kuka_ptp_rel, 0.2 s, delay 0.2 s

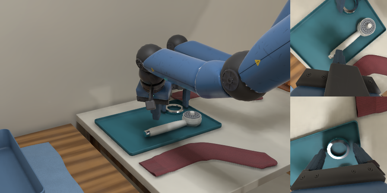R joints 33 16 82 0 -97 -161, 462 -460 27, 0 0 -100, -79 -62 0, 85. L joints -43 39 49 19 -75 -55, 493 -262 79, -4 -39 -92, -100 8 0, 0. Torso joints 702. Base. Camera 330 703 547, 19 -90 -39, -98 -21 2

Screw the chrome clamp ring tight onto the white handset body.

R: PTP_REL {A1 -0.01, A2 0.06, A3 -0.15, A4 -0.01, A5 0.05, A6 0.01}
R: GRIP(44.5)
L: PTP_REL {A1 0.00, A2 0.03, A3 -0.06, A4 0.00, A5 0.02, A6 -0.01}
L: GRIP(0.4)
